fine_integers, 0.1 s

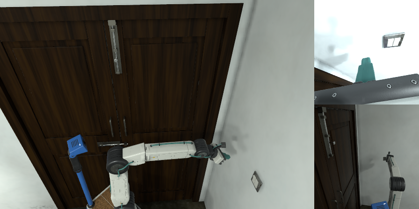R 715 -428 1349, 68 -48 -55, -59 -81 -2, 0. Camera -147 -634 2318, 61 52 -60, 65 -76 0
71525,-42849,134936,24176,-8025,13054,0

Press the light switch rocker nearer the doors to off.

71935,-47514,132229,23800,-8667,12664,48
